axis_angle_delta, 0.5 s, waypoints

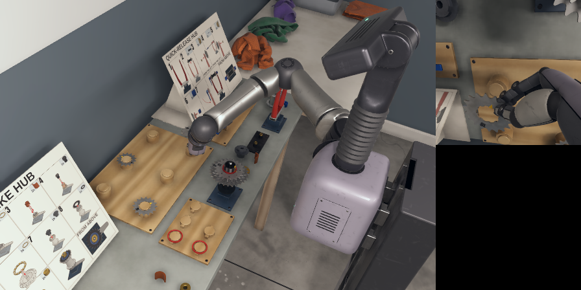R 505 -212 925, 60 -74 -31, -19 24 -95, 0, tips 13 35 104, 19 43 105, 6 44 104, -8 36 47. Base. Camera 70 747 1816, 26 -71 -66, -90 -43 10

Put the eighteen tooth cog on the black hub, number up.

position: 0.0 0.0 11.4; rotation: -0.64 -0.75 -0.19 0.1; gripper: 0.0; thumb: 0.5 2.9 -1.7; index: -0.4 -1.7 -0.8; middle: -0.3 -1.4 -0.8; ring: 0.0 0.0 0.0
base: 0.0 0.0 0.0
